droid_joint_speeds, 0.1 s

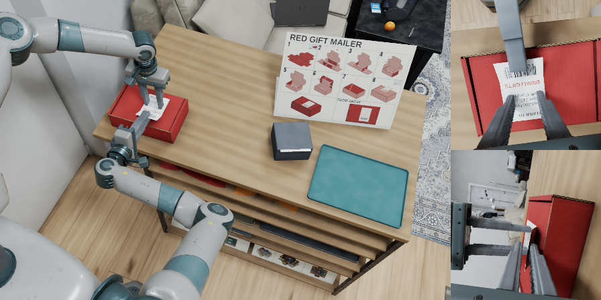R joints 49 0 -89 95 -29 -86 -5, 650 174 955, 97 15 -21, -20 -3 -98, 14. L joints 100 22 -125 74 109 -64 53, 719 186 945, 0 0 -100, -15 99 0, 40. Torso joints 777. Base. Camera 66 -375 2003, 48 21 -85, 44 -90 3

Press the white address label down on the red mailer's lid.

[-0.10, 0.03, -0.06, 0.30, -0.10, -0.25, -0.09, 0.88, 0.09, 0.04, 0.02, 0.10, 0.01, -0.05, 0.05, 0.69, 0.000, 0.000, 0.000, 0.00]
